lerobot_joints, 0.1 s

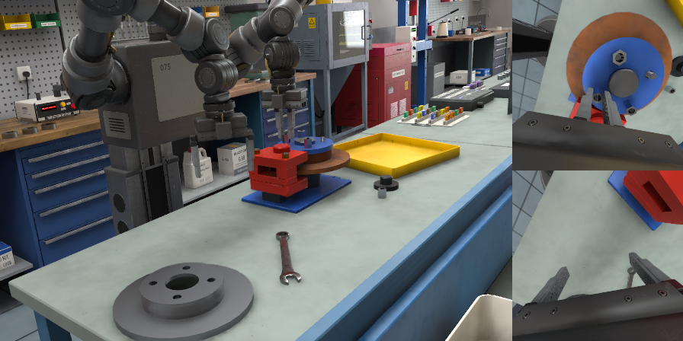R joints 128 19 -125 127 -53 17 -131, 419 -160 140, 0 -1 -100, 59 80 -1, 110. L joints 131 13 -120 130 -51 19 127, 387 115 158, 0 0 -100, 97 24 0, 18. Torso joints 710. Base. Camera 1211 -940 459, -64 72 -29, 76 65 -7
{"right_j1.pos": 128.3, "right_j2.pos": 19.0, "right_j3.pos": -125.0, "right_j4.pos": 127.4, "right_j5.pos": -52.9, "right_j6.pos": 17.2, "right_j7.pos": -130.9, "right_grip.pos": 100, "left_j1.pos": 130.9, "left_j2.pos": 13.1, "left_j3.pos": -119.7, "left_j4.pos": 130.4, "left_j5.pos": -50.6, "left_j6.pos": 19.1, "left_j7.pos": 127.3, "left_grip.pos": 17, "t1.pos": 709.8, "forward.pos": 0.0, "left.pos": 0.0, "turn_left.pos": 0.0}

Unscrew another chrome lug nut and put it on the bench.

{"right_j1.pos": 128.3, "right_j2.pos": 19.1, "right_j3.pos": -125.0, "right_j4.pos": 127.4, "right_j5.pos": -52.9, "right_j6.pos": 17.1, "right_j7.pos": -130.9, "right_grip.pos": 100, "left_j1.pos": 130.9, "left_j2.pos": 13.1, "left_j3.pos": -119.4, "left_j4.pos": 130.3, "left_j5.pos": -50.8, "left_j6.pos": 19.4, "left_j7.pos": 150.6, "left_grip.pos": 9, "t1.pos": 710.1, "forward.pos": 0.0, "left.pos": 0.0, "turn_left.pos": 0.0}
